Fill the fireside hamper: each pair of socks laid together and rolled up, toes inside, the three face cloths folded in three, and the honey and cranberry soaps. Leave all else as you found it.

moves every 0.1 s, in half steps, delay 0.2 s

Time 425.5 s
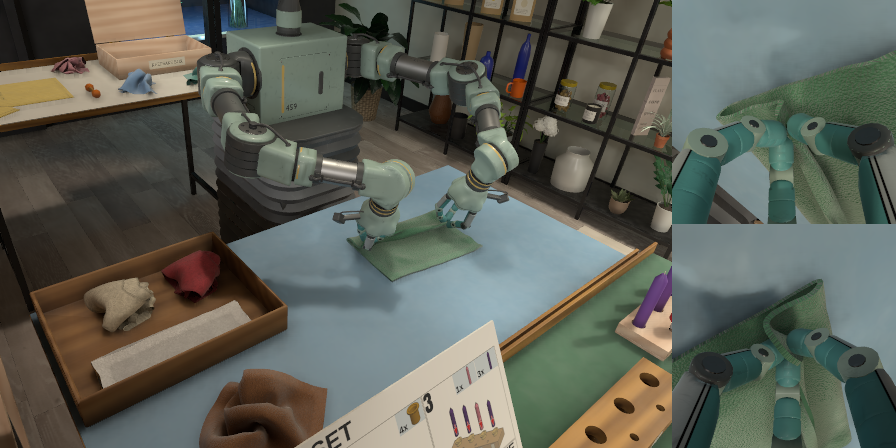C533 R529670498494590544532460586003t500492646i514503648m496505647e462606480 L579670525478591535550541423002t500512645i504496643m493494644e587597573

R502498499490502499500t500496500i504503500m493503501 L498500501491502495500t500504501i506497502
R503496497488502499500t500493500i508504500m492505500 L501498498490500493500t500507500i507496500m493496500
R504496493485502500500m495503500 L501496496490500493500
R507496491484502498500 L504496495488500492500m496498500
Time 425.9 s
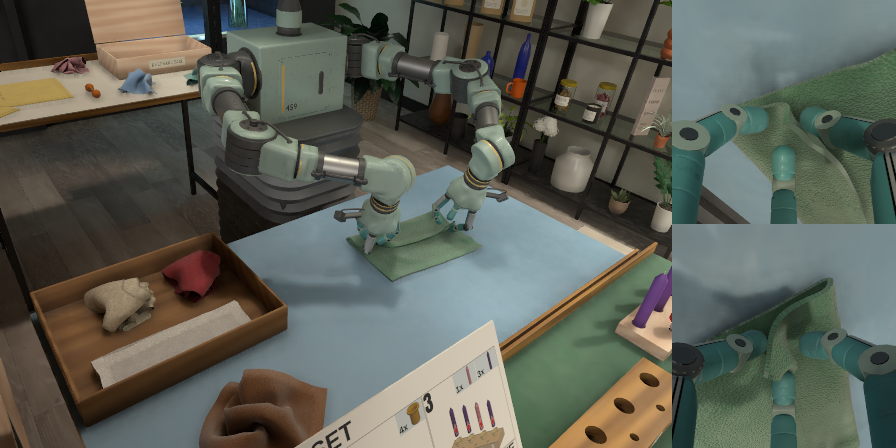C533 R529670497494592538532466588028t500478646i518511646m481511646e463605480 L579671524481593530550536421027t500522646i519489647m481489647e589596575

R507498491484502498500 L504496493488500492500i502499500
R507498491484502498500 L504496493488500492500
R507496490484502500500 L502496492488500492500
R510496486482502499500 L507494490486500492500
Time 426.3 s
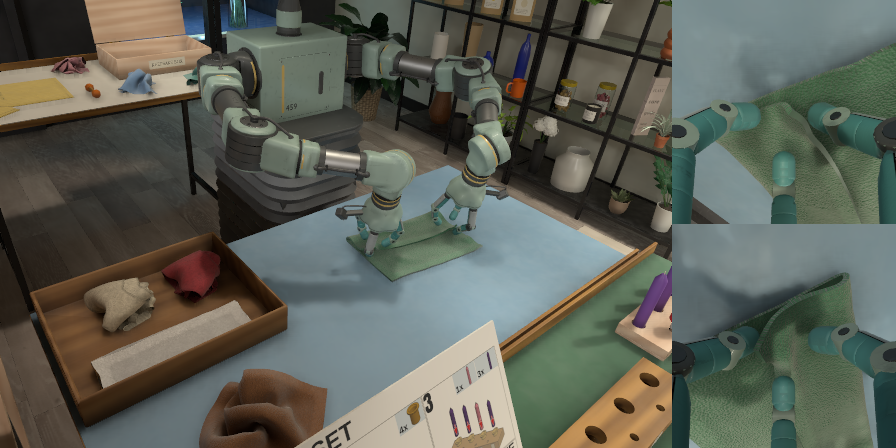C533 R530670495495595530533474591039t500472646i524514646m476514646e463603480 L580671523486596523552527419039t500528646i524486646m476486647e591595578

R513494483482500499500 L508494488486500492500
R514494481482500499500 L509492484486500492500
R514492479482500497500 L509492484486498492500
R510486480484504498500 L510486486488488490500
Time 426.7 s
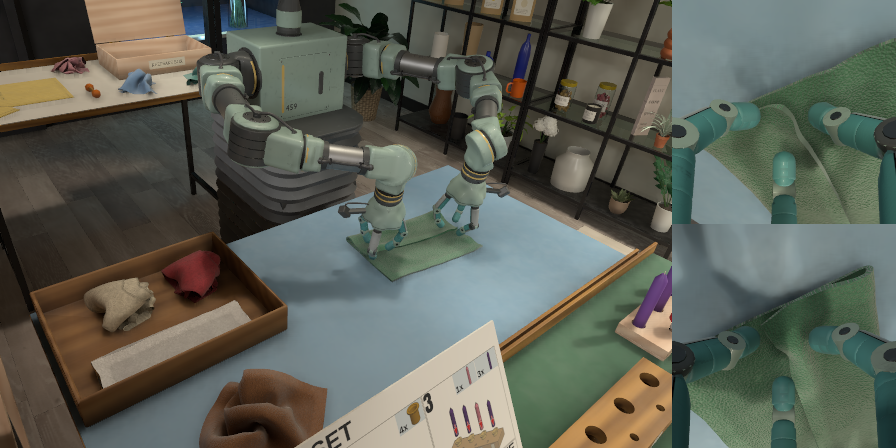C533 R532670492496598519534483593040t500472646i525514646m476514646e465601481 L582670520490598515553518417039t500528646i524486646m476486647e593595580

R507480483488506499500 L507480490492476492500
R506474487490508499500 L507474491493470494500
R506472487492508498500 L506472493493468494500
R506470487490508497500 L506470493493466494500
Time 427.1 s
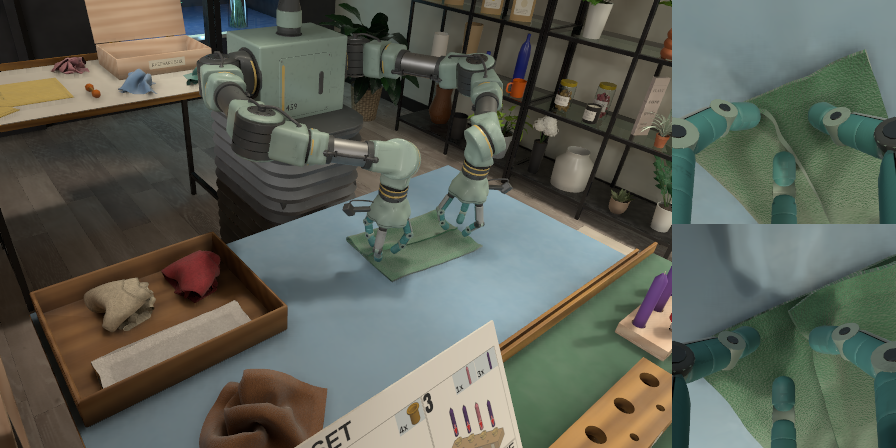C533 R535668488497600509535492593040t500472646i525514646m476514646e466598482 L584669517495600508559509420039t500528646i524486646m476486647e594594582

R506472487492508498500 L507470491493466494500
R506472487492508498500 L507472491495466495500
R506474487492508498500 L507474491495470495500
R502480492494506498500 L504482495497480497500
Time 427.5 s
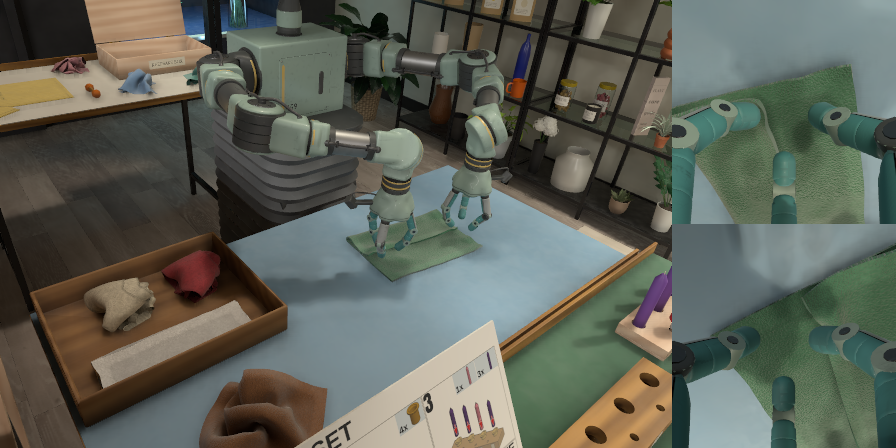C533 R536664485499600504540497592040t500472646i525514646m476514646e466595482 L585664515498600503575503433039t500528646i524486646m476486647e594592583

hold
hold
hold
hold
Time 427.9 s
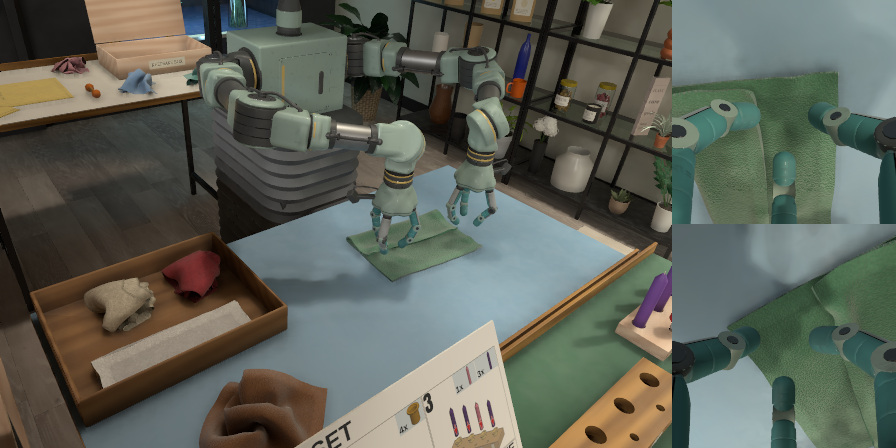C533 R537661483500600501544500590040t500472646i525514646m476514646e467593482 L586661514500600500583501445039t500528646i524486646m476486647e594590583

hold
R500498500
hold
hold
R498498501
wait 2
R501504496 L501502496500484500500
R505508489498502499500 L505506489500472500500
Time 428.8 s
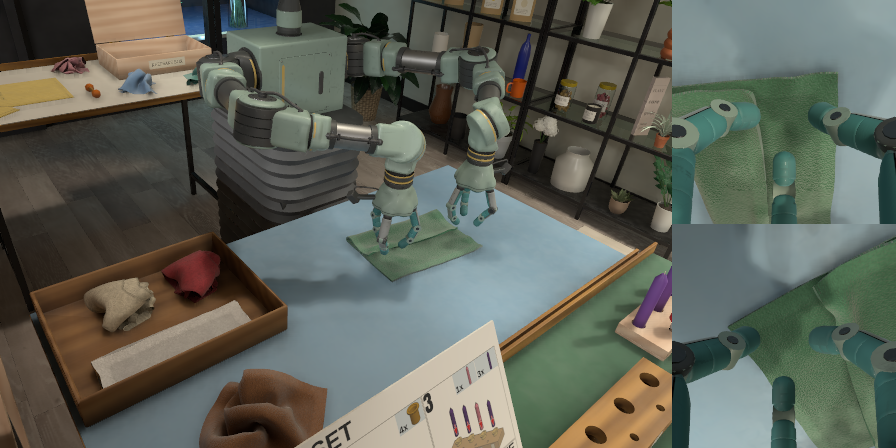C533 R537661483500600501544499590040t500472646i525514646m476514646e467593482 L586661514499600500583501444039t500528646i524486646m476486647e594590583

R508512486 L508510486500462500500
R509512484 L509512484499462498500
R509512484500502500500 L509512484499460498500
R509512484500504500500 L509512484498460499500
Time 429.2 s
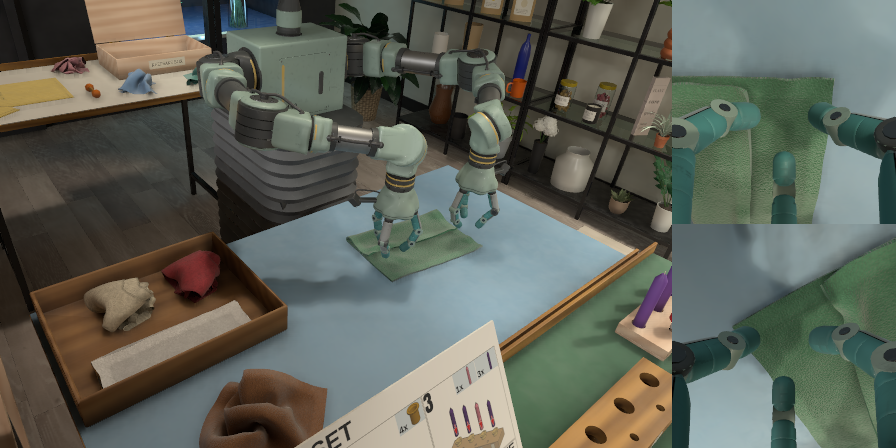C533 R538662482500600500544500590040t500472646i525514646m476514646e468594483 L587662513499600500589501454039t500528646i524486646m476486647e593592582

R508512486 L508512486500460500500
R508512486 L508512486500460500500
R508512486498502499500 L509512484500462500500
R509514484 L509514484498464499500
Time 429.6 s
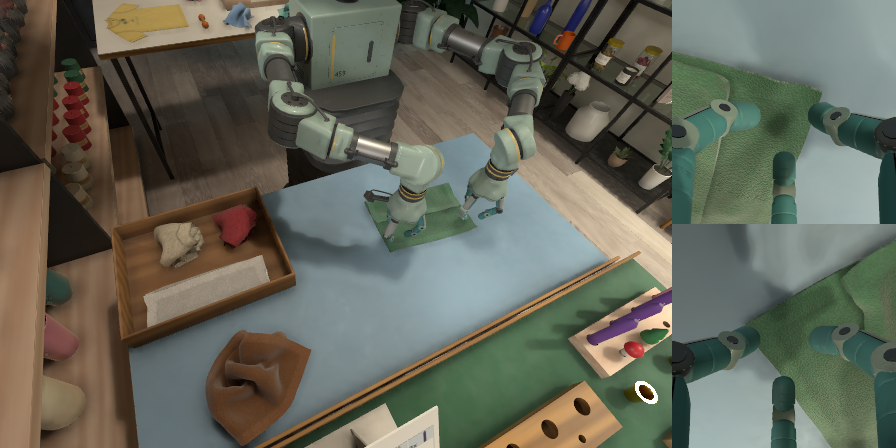C554 R553674369500600500564500577040t500472646i525514646m476514646e486605389 L608674388500600500592500460039t500528646i524486646m476486647e626603457

R505528482 L505528484500476500500
R505540484 L505540486
R503532490 L505532490500496498500
R500516496 L500516496
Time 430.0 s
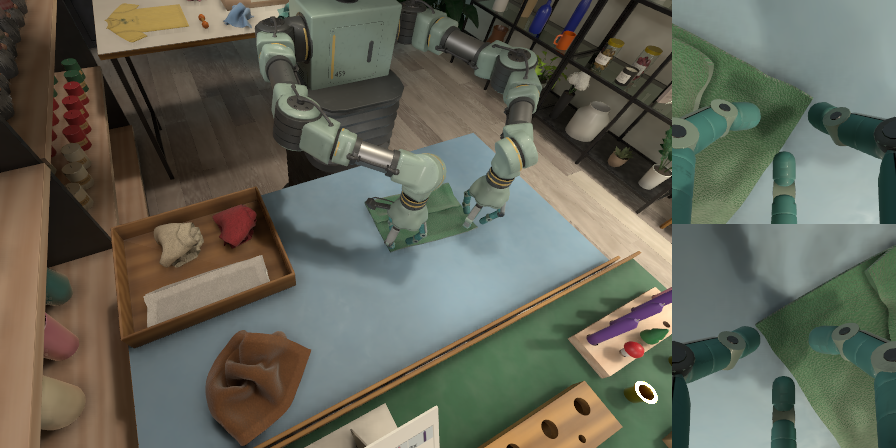C554 R555677366500600500565500576040t500472646i525514646m476514646e489607390 L609677385500600500598500481039t500528646i524486646m476486647e623607454

hold
hold
hold
R498496502500502500500
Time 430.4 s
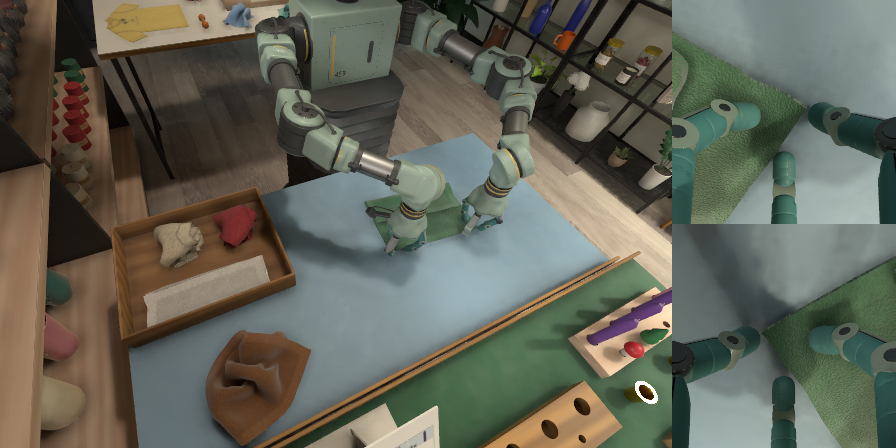C554 R555682364500600500565500576040t500472646i525514646m476514646e490610390 L610682383501600500598499483039t500528646i524486646m476486647e621610452

R498500502 L500500502
R498502502
R498504504 L498502504
R498504504 L498502504
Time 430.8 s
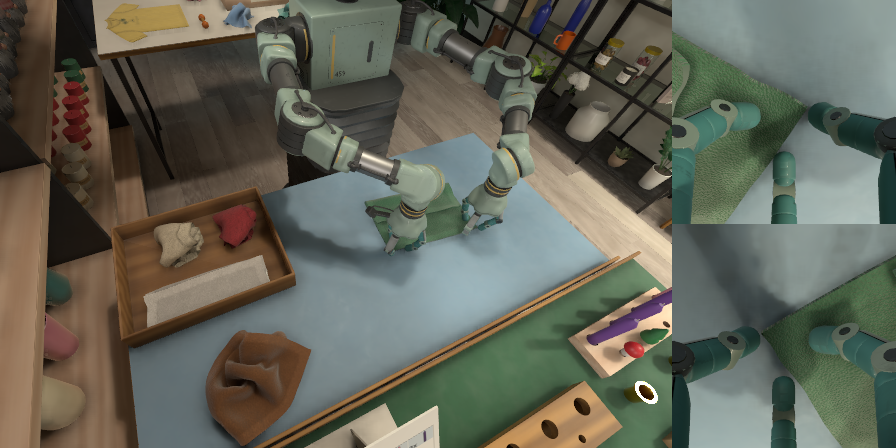C554 R555682364500600500565500576040t500472646i525514646m476514646e490610390 L610682383501600500598499482039t500528646i524486646m476486647e621610452

R498504504 L498504504
R498506502i500500501 L500504504
R500506502 L498504502
L500504502
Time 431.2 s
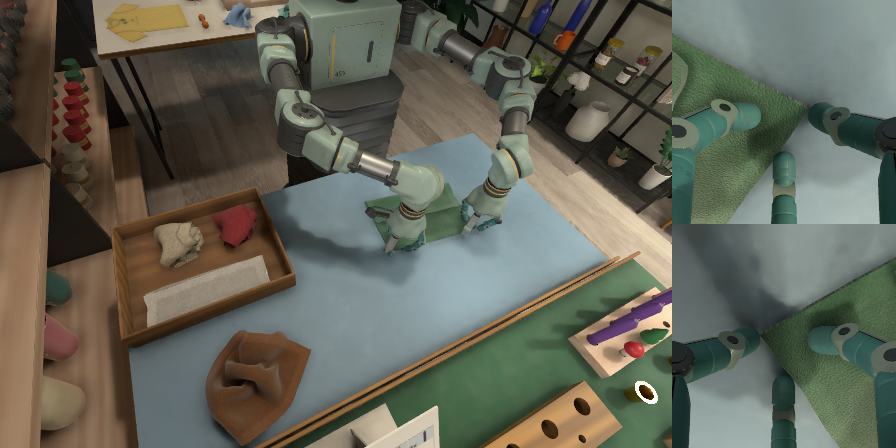C554 R555683364500600500565500576039t500472646i524514646m476514646e490611390 L610683383501600500598499482039t500528646i524486646m476486647e621610452

hold
R498504500t500503500i498499501m503499500 Lt500497500i499501501m502501500
Rt500505498i494497498m506497498 Lt500495498i494503498m508504497
Rt500511496i486493495m514492494 Lt500489496i486508494m515509493
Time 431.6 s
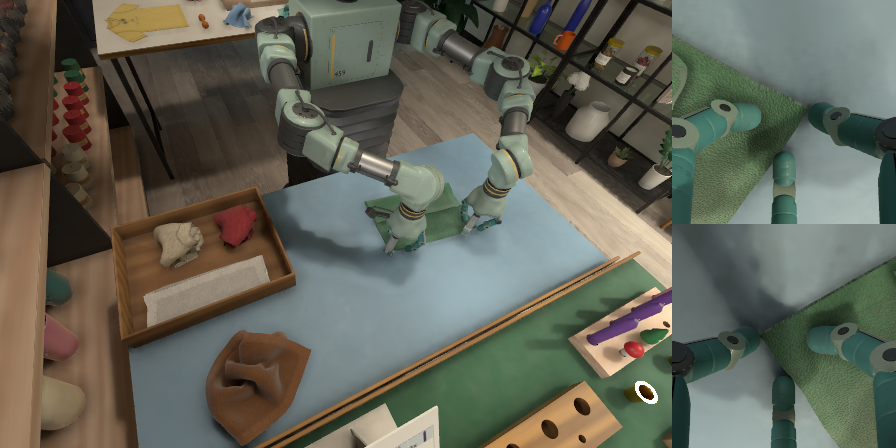C554 R555683364500600500565500576039t500472646i524513646m476514646e490611390 L610683383501600500598499482039t500528646i523486646m476486647e621611452

Rt500516494i480489491m519489491 L500504502t500485494i480511491m520512490
Rt500512495i485492493 Lt500489496i486508493m514508493
R498500504t500506499i494496498m506496498 Lt500495499i495503498m506503498
Rt500500501i499499501m501500501 L498498504t500500502i500500502m501500502
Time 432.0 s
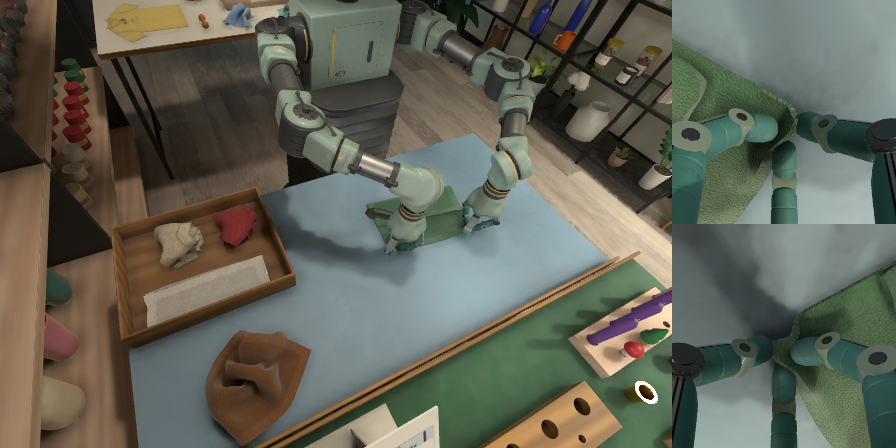C554 R555684364500600500565500576009t500486642i510506641m490505640e490611390 L610684383501600500598499482008t500515642i510495640m491495640e621611452

R498500504t500498503i502501503m498502503 L498500504t500502502i502498503m498498503
R498502502t500498502i503502503m497502503 Lt500503502i503498503
Rt500498502i504502503m497503503 L498502502i503498503m497498503
R500504502m497502502 Lt500502501i504497503m497498502
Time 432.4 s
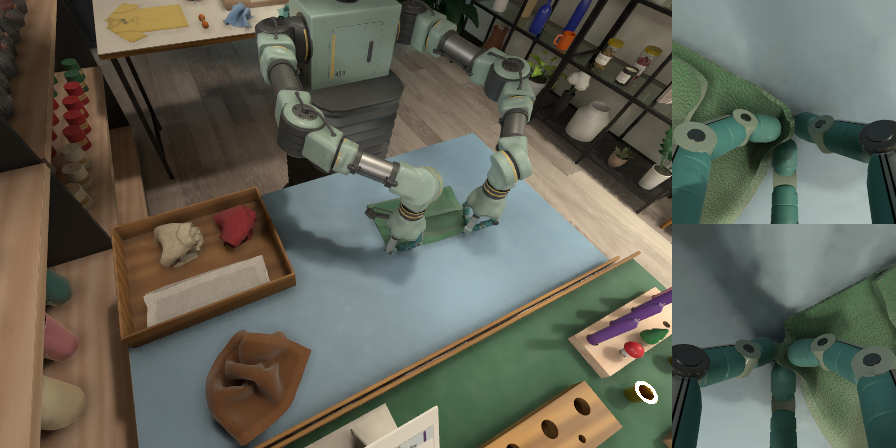C554 R555684364500600500565500576010t500485644i510506642m489506642e490611390 L610684383501600500598499482010t500516644i510494642m490495643e621611452

Rt500498502i505502503 L498504504t500502501m497498502
Rm498501501 Li505497503m498498501
Rt500497501i505503503m498502501 Lt500502501i505496503m497498501
Rt500495502i507504504m496502502 Lt500503502i507495504m495497502
R498504502t500493502i508505504m495503502 Lt500504502i508495504m494496502
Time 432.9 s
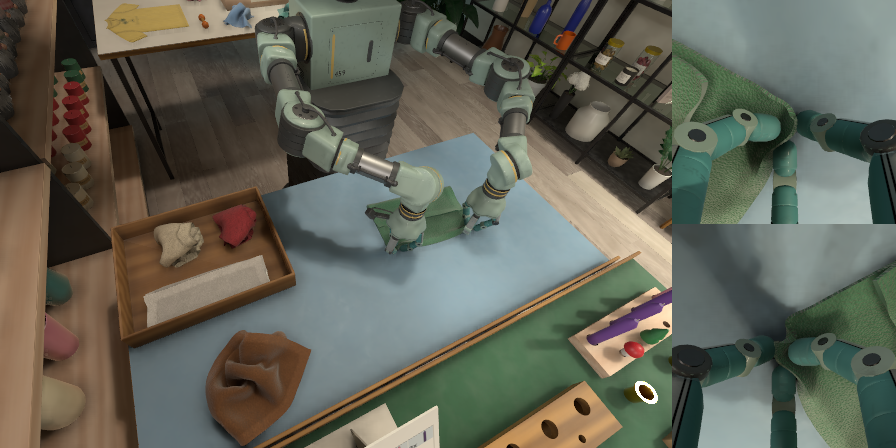C554 R555684364500600499565501576013t500485645i511506643m486508645e490612390 L610684383501600499598499482013t500517645i511494643m487493645e621611452

Rt500493502i509505504 Lt500505502i508495504
Rt500494502i509506504m495503502 L500504502t500505502i509494504m495496502
Rt500498501i506503503m498501501 Lt500502501i506496503m498498501
R498504504t500504499i498499500m505497498 Lt500496499i498501500m505503498
Rt500510496i491495496m512493494 L498504504t500490496i491505496m513508494
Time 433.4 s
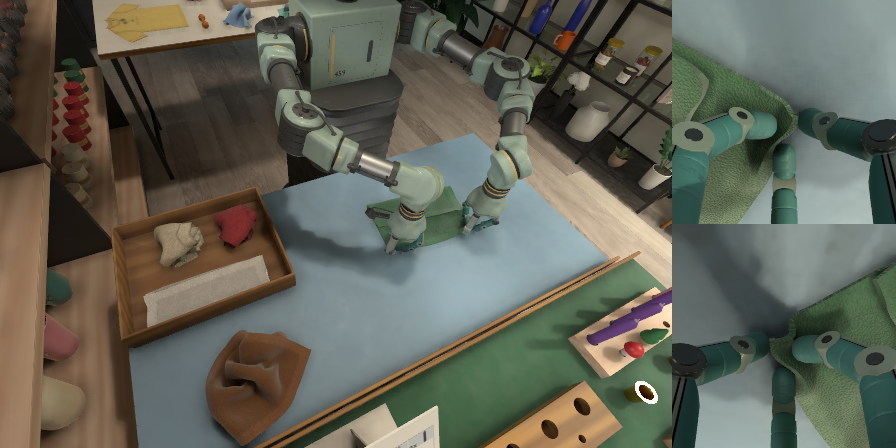C554 R555683364500600499565501576021t500480646i514508644m483510646e490611390 L610683383501600499598499482020t500520646i513492644m483490646e621611452

Rt500514494i486492493m517490491 Lt500485493i485509492m518511490
Rt500512494i487492493m514492492 Li487508493m515509492
Rt500510496i488493494m512493493 Lt500490496i488507494m512507493
R498502502m512493493 L500500502
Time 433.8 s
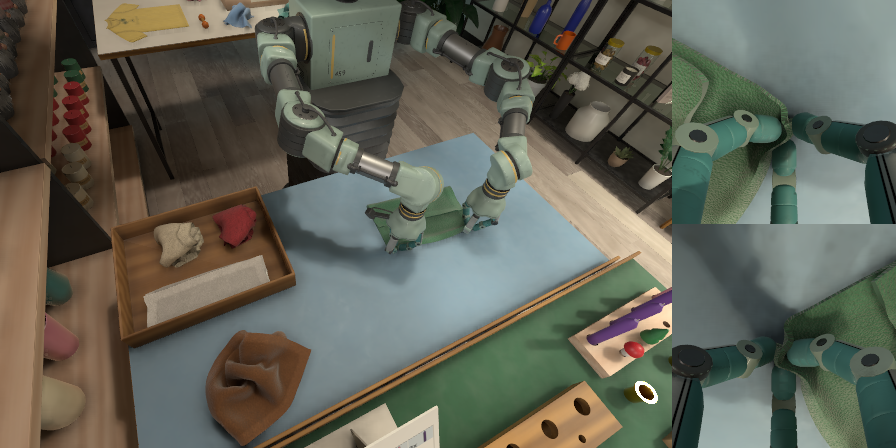C554 R555684364500600500565500576009t500486644i510506642m489506643e490612390 L610684383501600500598499482008t500514644i510495642m490494643e621611452

L500502502t500490495m513507492
Rt500510495i487493493m513493493 Lt500489494i488507493
Ri488493493m512494493 Lt500490495i488506494m513507493
Rm513493493
R498504500t500511495i487492493m513493492 Lt500489495i487507493m513507492
Lm514507492
Ri486492492
Rt500511494m514492491 Lt500488494m514508491
Li486508492
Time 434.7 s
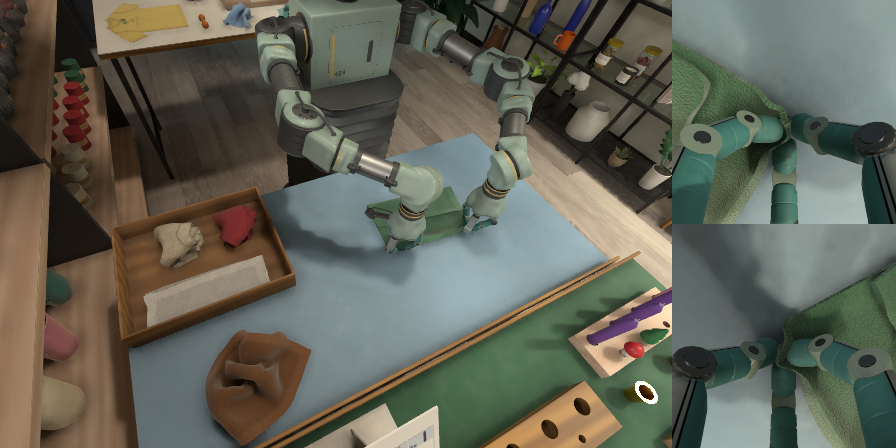C554 R555684364500600500565500576005t500488644i509506643m491505643e490612390 L610684383501600500598499482005t500513645i508495643m491495643e621611452

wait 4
Lm515508491
R500502502
hold
hold
R498490504 L498492506500500502500
R498478506 L498480508500502502500
R498468508 L497468510
R497462510500498498500 L495462510
R495462516496498498500 L493460514496500500500
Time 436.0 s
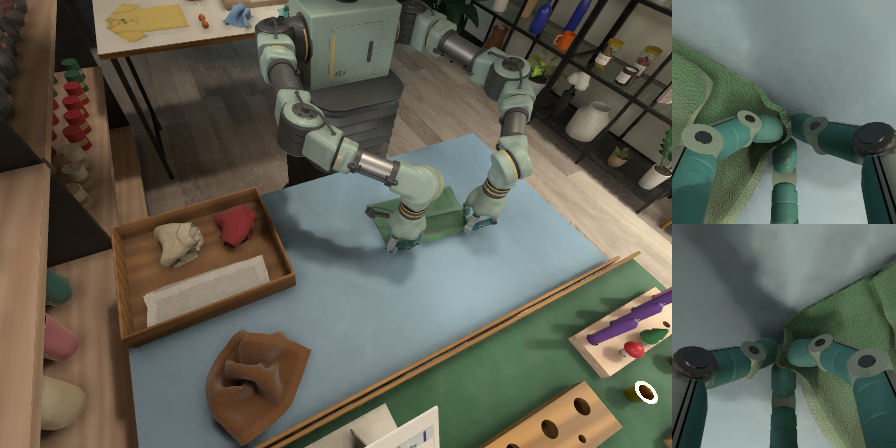C554 R555683364500600500565500576005t500488644i509505643m491505643e490611390 L610683384500600500598500482005t500513645i508496643m491495644e621610453

R493464520494500498500 L493464520494500498500
R491468522492500498500 L493466524492500498500
R493466522492500498500 L493466524492500498500
R491468522492500498500 L493468524492500498500
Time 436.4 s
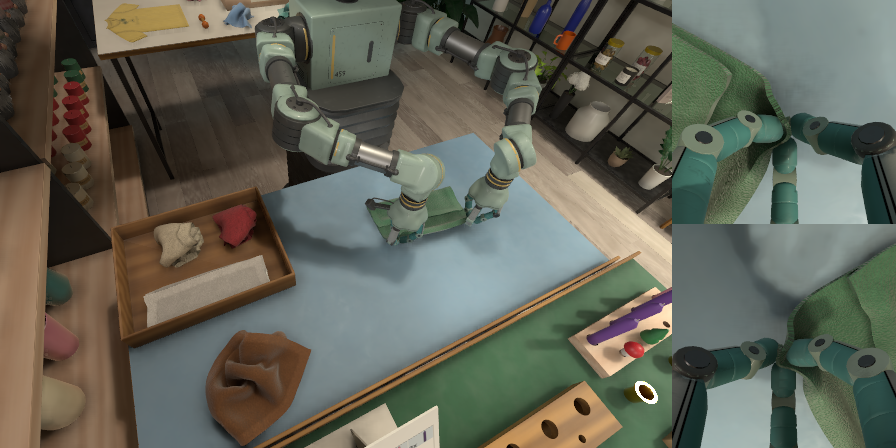C554 R555677366500600499565501576005t500488644i509505643m491505643e487607389 L609677385500600499598500482005t500513645i508496643m491495644e624606455

R491468523492500498500 L491468523492500498500
R488474527490500495500 L488474527490500497500
R488480533488500495500 L488480531488500495500
R486486537486500495500 L486484535486500495500
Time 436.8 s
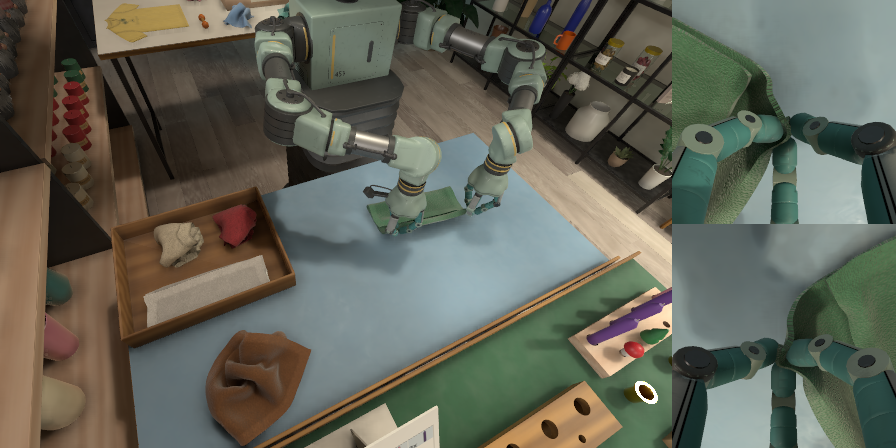C554 R553671370502600493565504576005t500488644i509505643m491505643e483603389 L608671389502600493598497482005t500513645i508496643m491495644e629603460

R486486537486500495500 L486484537486500495500
R486486537486500495500 L486486537486500495500
R486488537486500495500 L488488537486500495500
R486494535486500495500 L488494537486500495500
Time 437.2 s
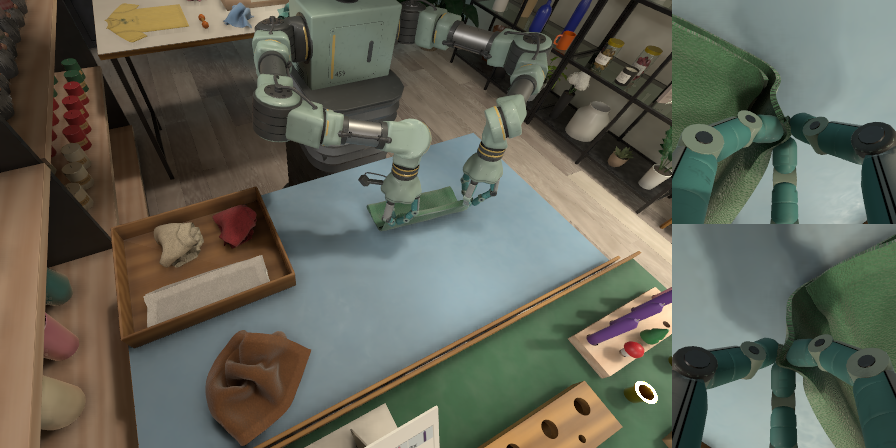C554 R551668376505599485565508576005t500488644i509505643m491505644e478600388 L606668395505599485598493482005t500513645i508496643m491495644e635601466

R486502537486500495500 L486502537484500495500
R486506537484500493500 L486508537484500495500
R486508537484500493500 L486510537484500495500
R486508535484500495500 L486508537486500495500
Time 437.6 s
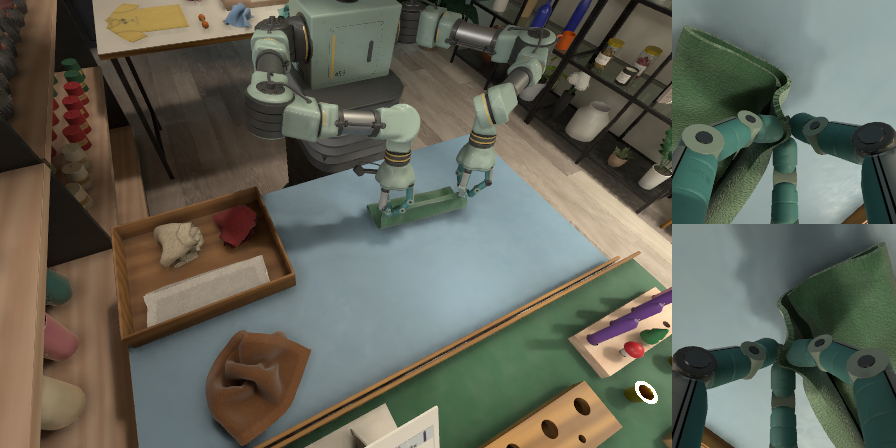C554 R549667382508597476565513575005t500488644i509505643m491504644e475599388 L604667401508597476598488483005t500513645i508496643m491495644e639601472

R486510535484500495500 L486508537486500493500t500487493
R486514535484500495500 L488514535484500493500
R486522535484500495500 L488520535484500493500
R488526535486500495500 L486526533484500495500
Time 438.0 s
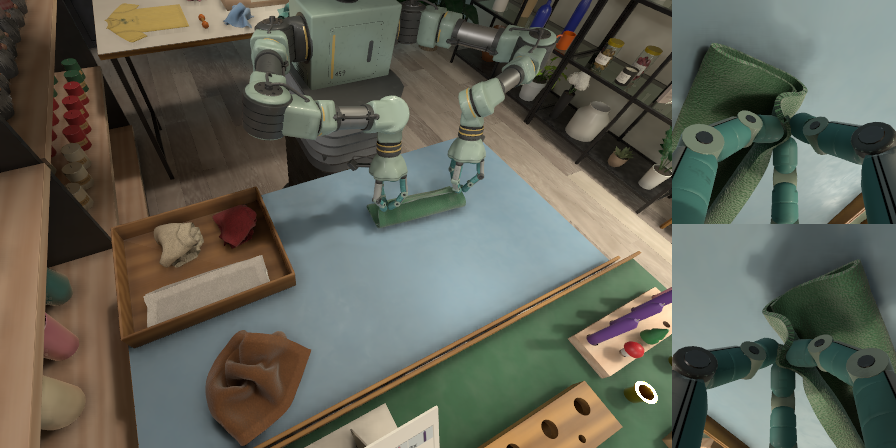C554 R547669388512593466566518573005t500488644i509505643m491504644e474599388 L601669407511594467597483485005t500513645i508496643m491496644e643603477

R488526533486500495500 L486526533486500495500
R489524525488500495500 L489524525488500495500
R491520520490500495500 L493520520492500498500
R493518514494500498500 L495518514494500498500
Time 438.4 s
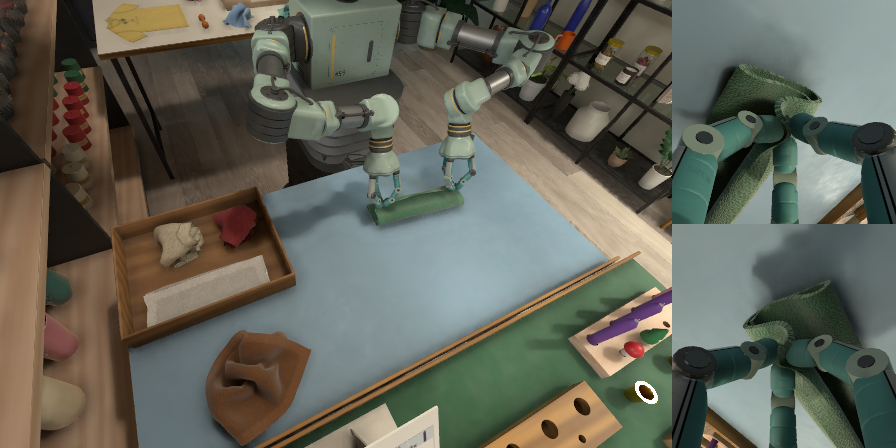C554 R545673394515589458567522571005t500488644i509505643m491504644e476602388 L599674413514590458597478487005t500513645i508496643m491496644e645607480

R495518512496500498500 L495516512494500498500
L496510508
R498504504498500500500
R498498502 L498498502
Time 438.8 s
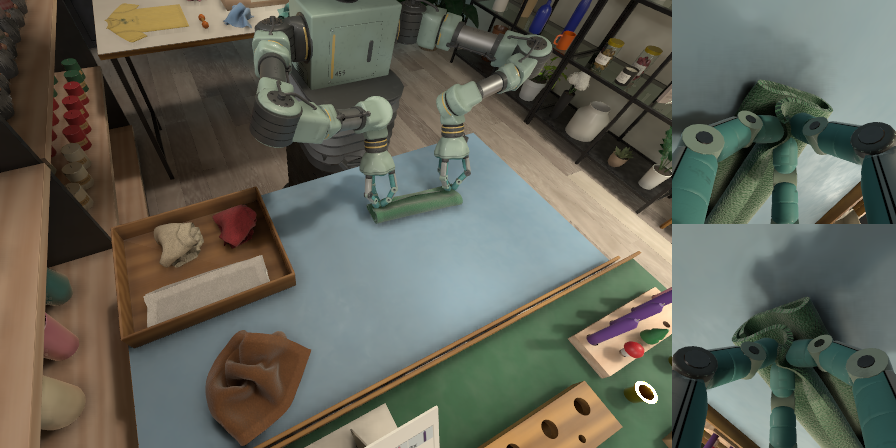C554 R544677396517587454567524570005t500488644i508505643m491504644e478604388 L599677416516587454596476488005t500513645i508496643m490496644e646610482

hold
hold
R496496504496500498500 L498498504496500498500
R492496508492500496500 L498498508492500498500
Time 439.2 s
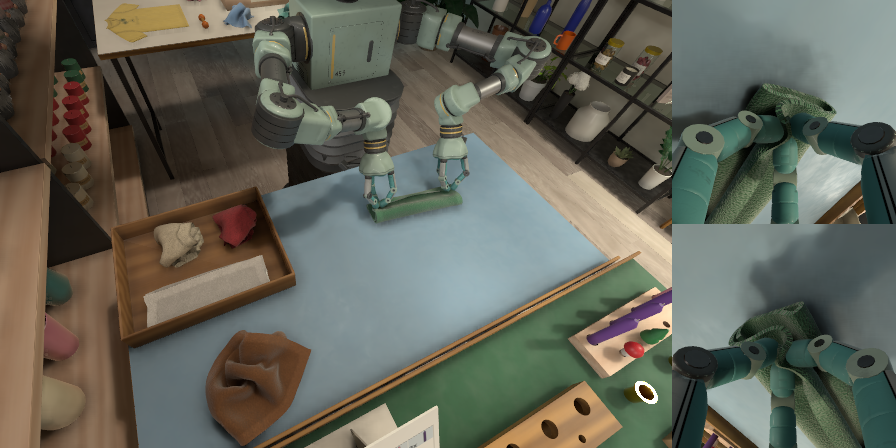C554 R544678397517587453567525570005t500488644i508505643m491504644e479605388 L598678416516587453596475488005t500513645i508496643m490496644e646611482

R489496509490500495500 L497498512490500495500e504496504
R491496510490502495500 L499496512490500495500
R494496508492502498500 L500496508
hold
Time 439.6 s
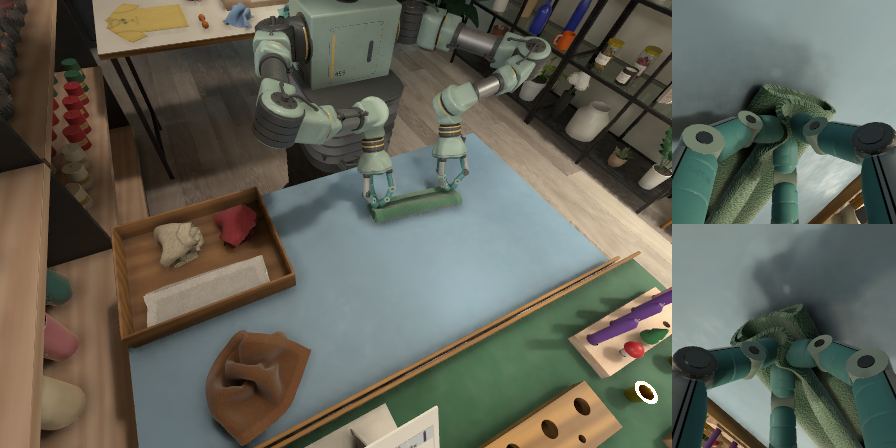C554 R543678397518585450567526569005t500488644i508505643m491504644e479604388 L598678417517585450596474489005t500513645i508496643m490496644e646611482

hold
hold
R496498502502500502500 L498496504502500500500
R496498504506500502500t500506497i492495496m509496495 L498496506504500500500t500492496i492504495m510505494
R496500504508500502500t500498500i502500501m499502500 L498496506506500502500t500501500i502499501m500499500
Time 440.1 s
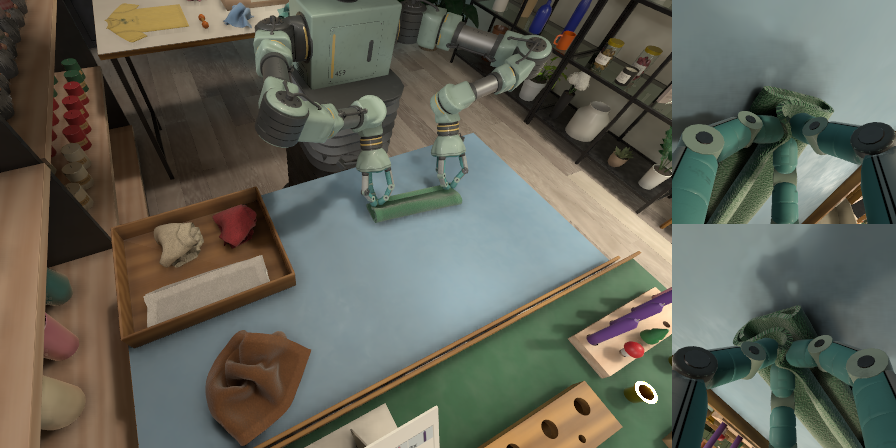C554 R543678398519583447568528568005t500488644i508505643m491504644e481604388 L598678418518583448596472489005t500512645i508496643m490495644e646610482

R496500506508500502500t500491502i509504503m492506502 L498496506506500502500t500508501i509494503m492495502
R496500506506500502500t500491502i510505503m491506502e496500500 L498496506506500502500t500509502i511494504m491494503
R496498506508498502500t500492502i510505503m492506503e492494500 L496496506506500502500
R498496506510498503500t500490501i510506502m491506502 L496498506510500503500t500509501i510494501m491494501
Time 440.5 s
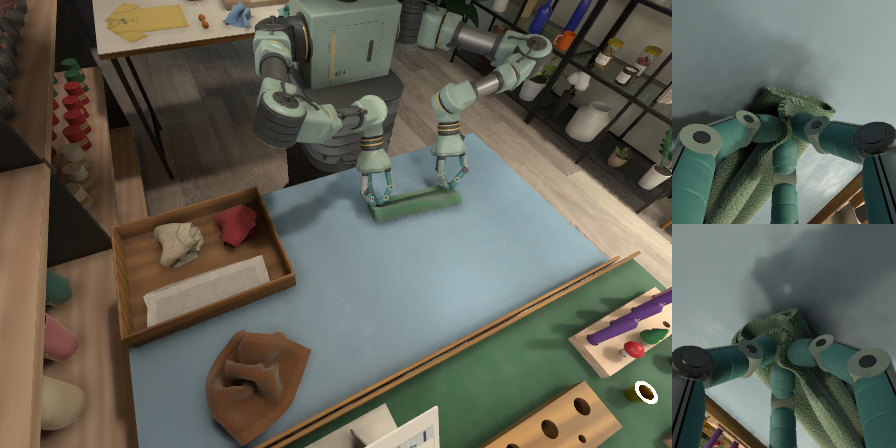C554 R542678399517585450568526569011t500485645i511507644m488506644e479604388 L598678419517585450596474489010t500515645i510494644m488494645e646610483

R496496508512500505500t500493500m493504500 L496498508512500503500t500507500i507496500
R495496510514500505500 L495498510514500505500
R495498510514500505500m498501500 L495496510514500505500
R495498510514500505500 L495496510514500505500
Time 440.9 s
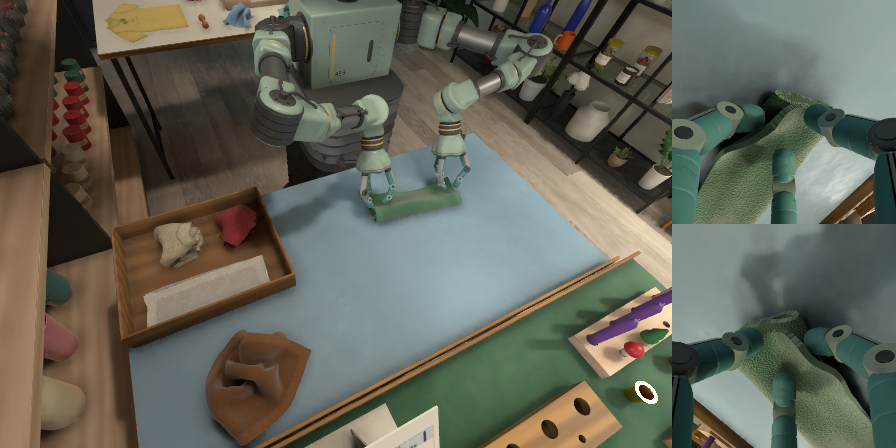C554 R542678400516588455567524571036t500473647i523513647m478513647e478603388 L598678420516588455596476487035t500526647i522487647m478487647e646609482

R495498510514500505500t500499500i501500499m499501500 L493496510514500505500t500501500i501499500m499499500
R495496514516500505500 L493496514516500505500
R493496516518500507500t500499500 L493494516516500505500
R493494520518500507500 L491494518518500507500
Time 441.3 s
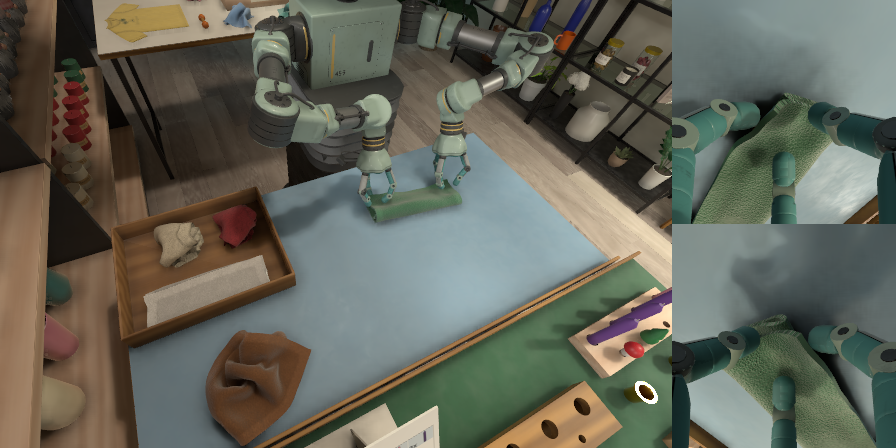C554 R541678402513592463566520572040t500472646i524514647m476514647e476604388 L597678422513592463597480486040t500528647i524486647m476486647e646608482

R493492518516500507500 L491492518518500507500
R495484514512500503500 L493484514514500505500
R496474508508500502500 L496474508508500502500
R498466504506500500500 L498468504504500500500
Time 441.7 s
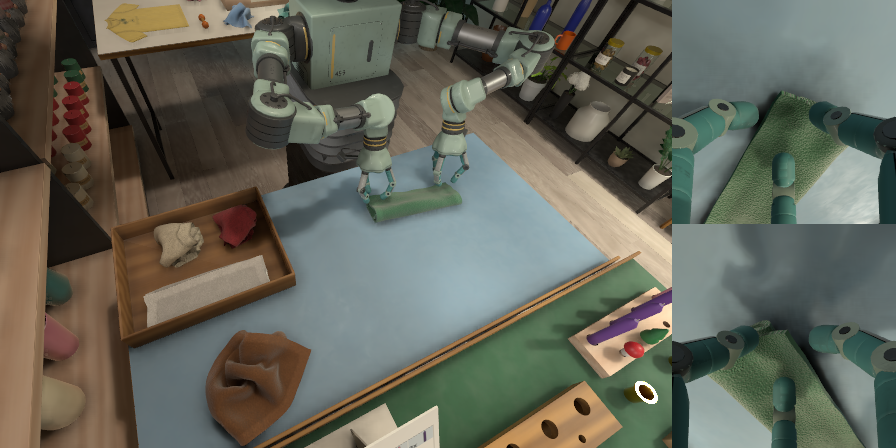C554 R540678405509596473565515574042t500471646i525514646m475515646e475605387 L596677425509596473598486484041t500529647i525485647m475485647e645606481

R498464504 L498464504504500502500e500474502
R498466504504500502500 L498464504
R498466504504500502500 L498464504504500502500
R498466502504500502500 L498466502504500500500
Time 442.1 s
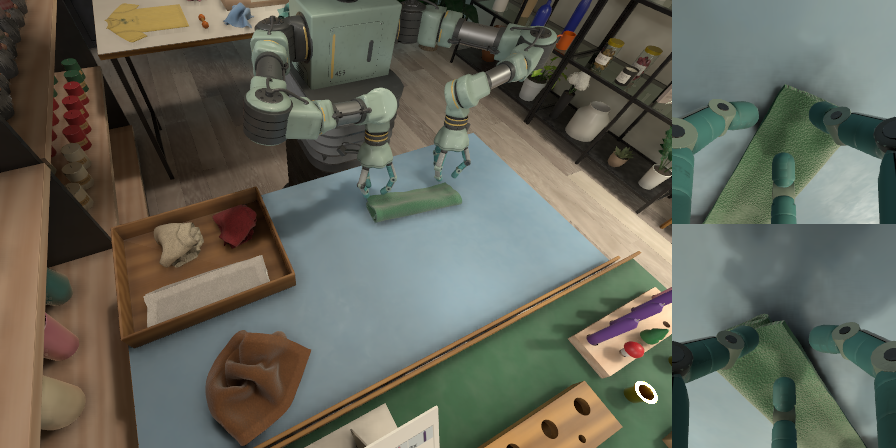C554 R540673406508597478565512575042t500471646i525514646m475515646e474602387 L596673426508597477598488483041t500529647i525485647m475485647e645603481

R498468502504500500500 L498468502504500500500
R498476502 L498476502
hold
hold
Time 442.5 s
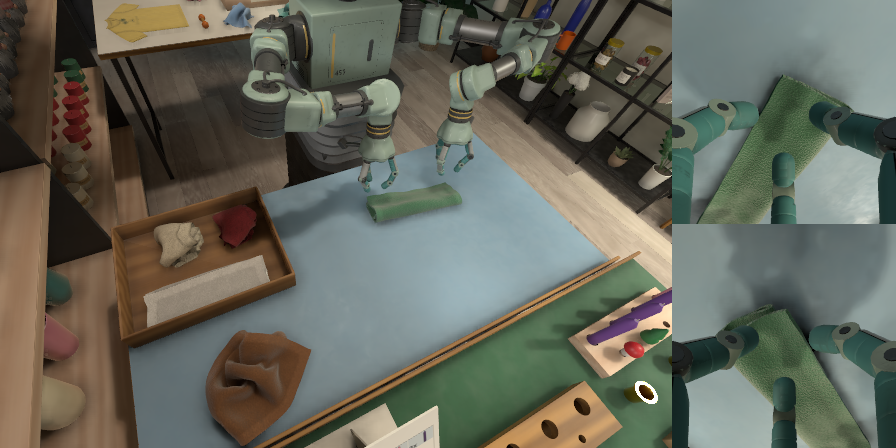C554 R539667406507598480565511575042t500471646i525514646m475515646e473598388 L595667426507598479598489483041t500529647i525485647m475485647e645598482

hold
R508500496508500502500t500495500i504503500m496502500 L494500492510500503500t500504500i503498500m497498500
R518502493516500507500t500487500i511507500m489506500 L489502481518500507500t500512500i511494500m489494500
R527504490523500509500t500482500i516509500m484509500 L486504473523500509500t500519500i516491500m484491500
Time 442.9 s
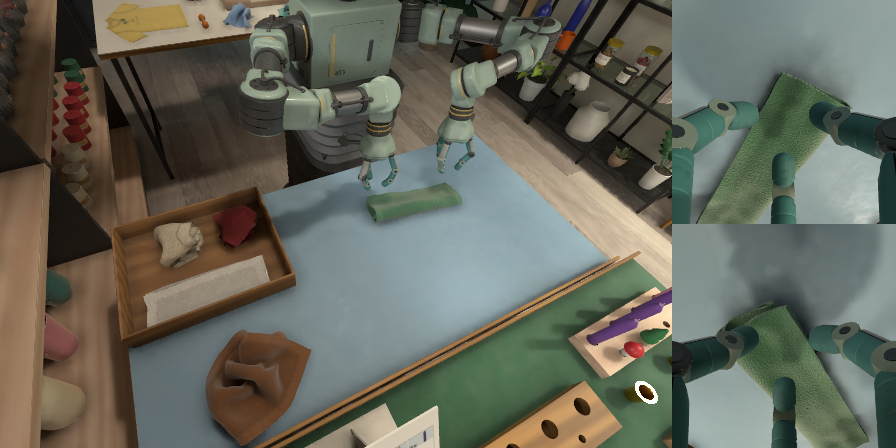C554 R539666406507598481565510575042t500471646i525514646m475515646e473598388 L595666426507598480598489483042t500529647i525485647m475485647e645598482

R527504488523500509500t500486500 L486506473523500509500t500515500
R527504488524500507500 L485506475524500507500
R525504489524500507500i503502500 L483506475524500507500
R525504489524500507500 L483504475524500507500
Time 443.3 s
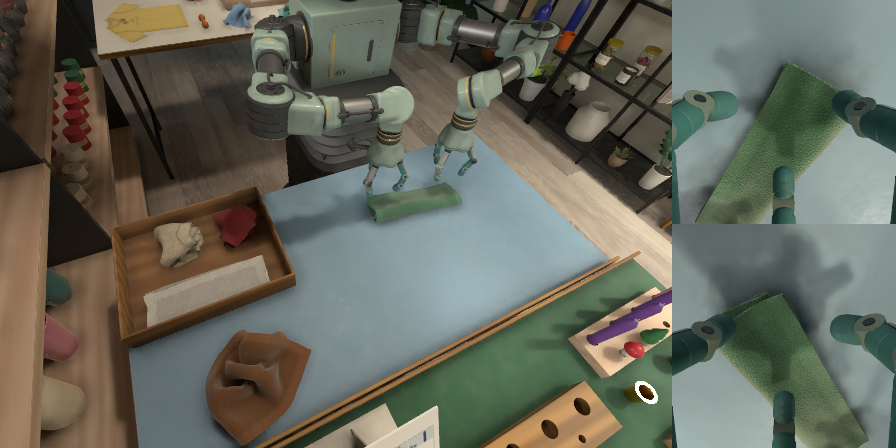C554 R544667404501600494565504576076t500454647i540523646m461523646e476599388 L593667422502600494598497482075t500547647i539477647m461477647e641598476

R525504489524500507500 L486504473523500509500
R527506490522500507500 L488504473523498509500
R527506490522500507500 L488506473522498509500
R527504490522500507500 L485506475522500507500
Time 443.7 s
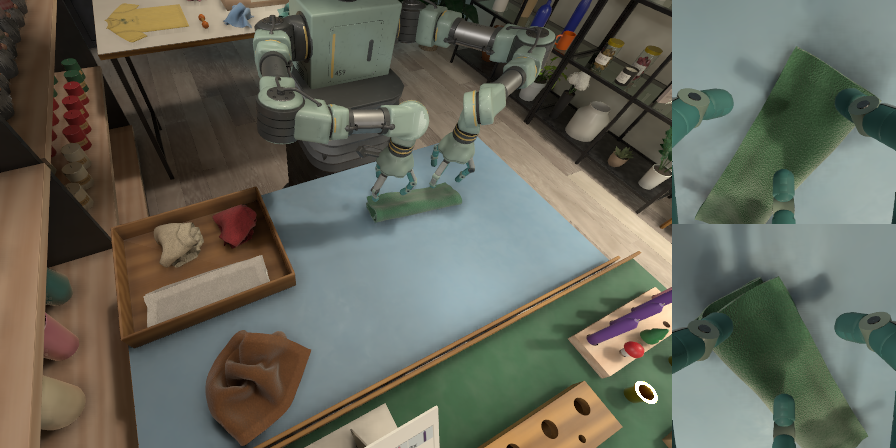C554 R549668402497600509565495576079t500452647i541524646m459524646e480602388 L590668417497600509598505482079t500548647i541476647m459476647e636599468

R525504489522502507500 L485504477522500507500
R514502495516502505500 L489502485516500505500
R506500498
hold
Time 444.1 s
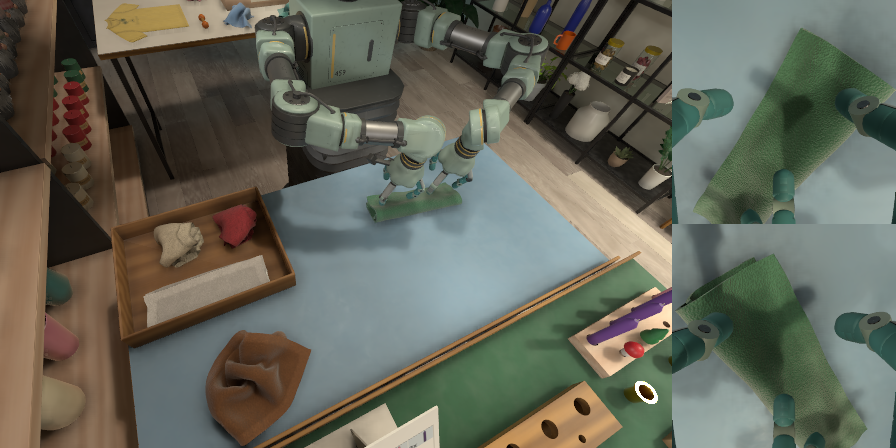C554 R554669401492597523566488574079t500452647i541524646m459524646e487604389 L588670413492597523598513484079t500548647i541476647m459476647e629600460

hold
hold
R498498500 L500498500
R498504498 L500502498
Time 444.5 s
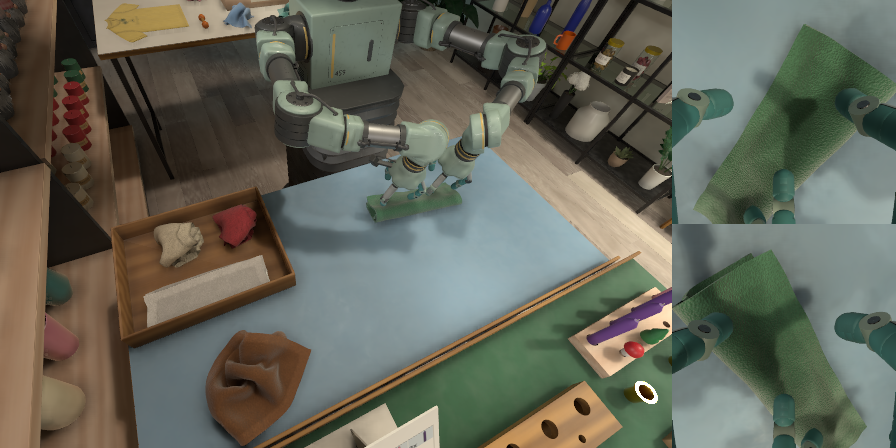C554 R554669401492596525566487574079t500452647i541524646m459524646e489605390 L588670412491596525598513484079t500548647i541476647m459476647e627600458

R498508498 L500506498
R498510500498498500500 L500510500
R498510500 L500510500498502500500
R498510498 L500510500
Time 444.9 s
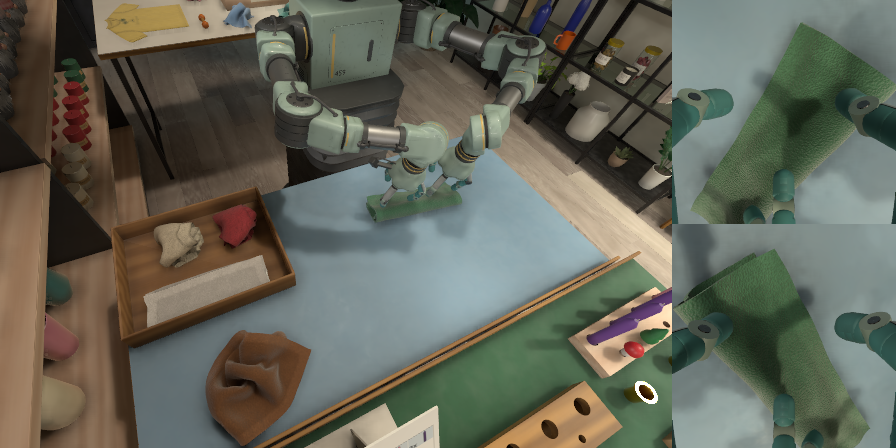C554 R554671400492597525566487574079t500452647i541524646m459524646e489605390 L588671412491596525598513484079t500548647i541476647m459476647e627600458

R498510498 L500510500
R500510498 L500510498
R500510496 L500510496
R502510494 L502510494
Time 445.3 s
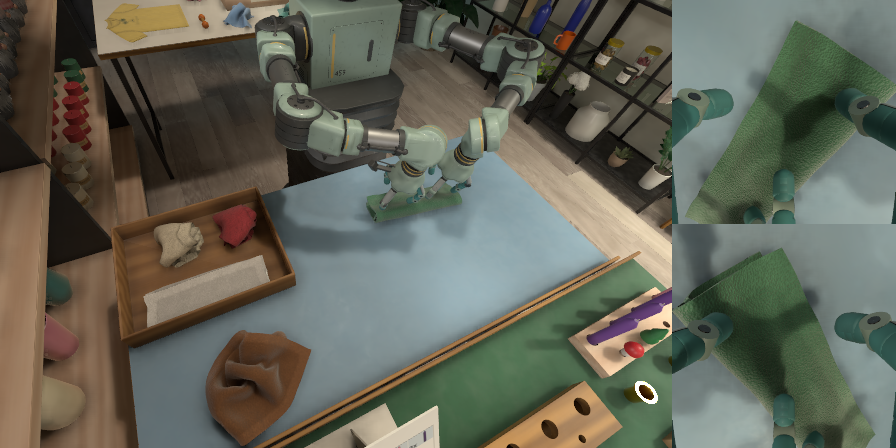C554 R554673399491597524565487575079t500452647i541524646m459524646e489606390 L588673412491597524598513483079t500548647i541476647m459476647e627602458

R500508494 L502508494
R502508494 L502508494
R500508494 L500508494
R500508494 L500508494
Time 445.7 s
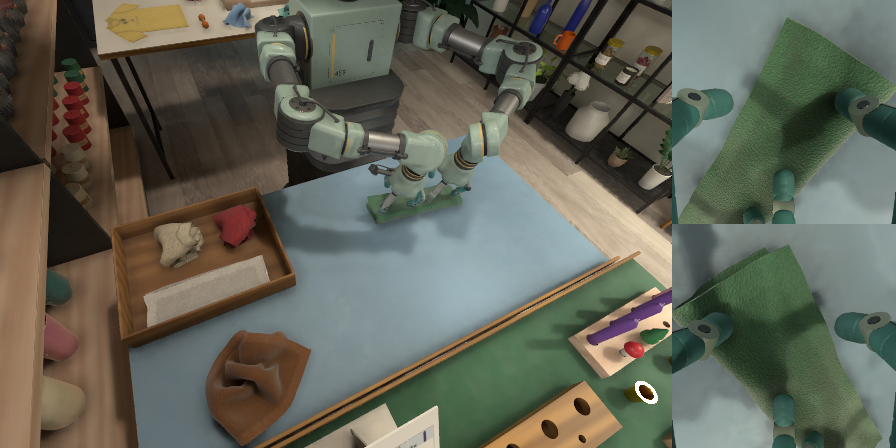C554 R554675398491597524565487575079t500452647i541524646m459524646e490607390 L589675410491597524598513483079t500548647i541476647m459476647e626603457

R500508494 L500508494
R500508496 L502508494
R502508496 L502508496
R500508496 L502508496
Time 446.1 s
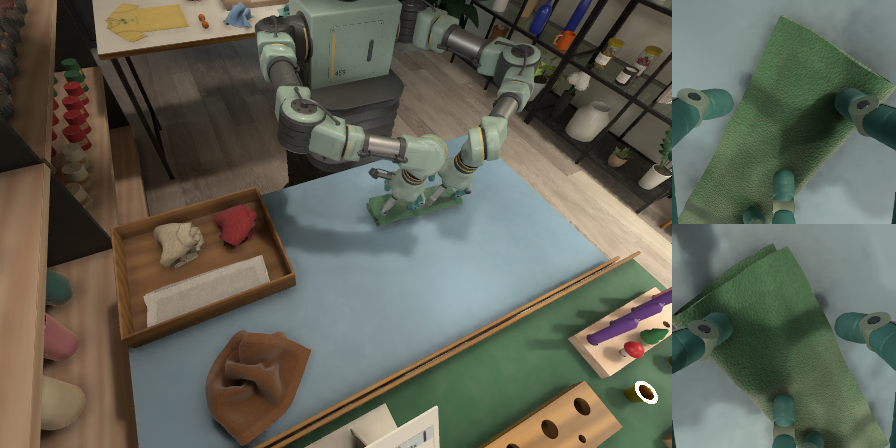C554 R555677397491597524565487575079t500452647i541524646m459524646e490609390 L589677409491597524598513483079t500548647i541476647m459476647e626604456

R500506496 L500506498m499500500
Lt500501500
hold
R500498502 Lt500502500
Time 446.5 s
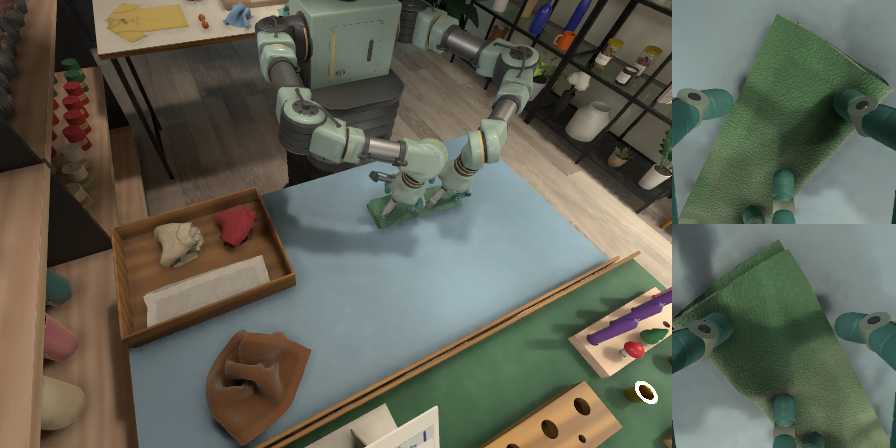C554 R555679396491597524565487575079t500452647i541524646m459524646e491610390 L589678408491597524598513483078t500547647i541476647m459476647e625605456

hold
Rt500502500i498499500m501498500 Lt500499500i498501500m501502500
R498486502498500500500t500506499i492496499m507495499 L500490502498500498500t500495500i494504499m506504499
R498472502496500500500t500514498i483490497m516490497 L500476504496500498500t500489499i486508498m513508498
R498460502492500498500t500518496i478487494m522486494 L500462504494500498500t500486498i483510496m518511496
R498456504492500498500t500517497i481489495m519489495 L500458504492500498500t500486497i485509496m516510496
